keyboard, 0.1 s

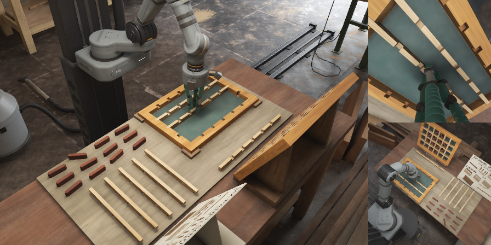R 47 920 1054, 0 100 0, -72 0 70, 20. Base. Camera 963, 0 69 72, 100 -1 0

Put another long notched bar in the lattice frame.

> z14
